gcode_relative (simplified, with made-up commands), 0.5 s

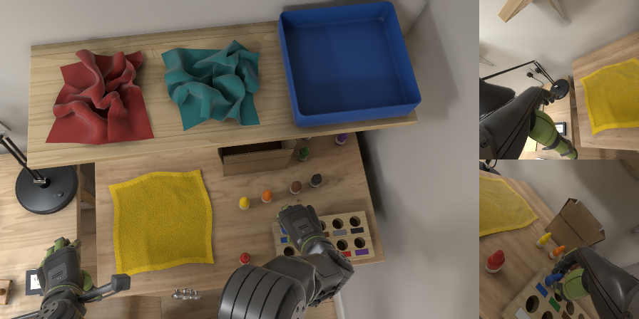R 360 -512 71, 8 -6 -100, 99 -13 9, 9, tips 15 34 124, 24 58 125, 6 59 125, -10 42 56, -22 42 51. L 483 -94 178, 0 0 -100, -100 0 0, 96, tips 15 12 123, 21 -106 124, 4 -106 125, -13 -107 122, -28 -104 102. Base. Camera 283 -323 1044, 27 -17 -95, -50 -86 1

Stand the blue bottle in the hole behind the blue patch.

T1 G91 G1 X-0.1 Y-0.2 Z-3.7 A0.0 B0.0 C0.0 S0.0
T1 M100 (thumb) 1.8 -0.3 0.5
T1 M100 (middle) -0.6 -1.1 -0.5
T2 G91 G1 X-0.2 Y0.4 Z0.2
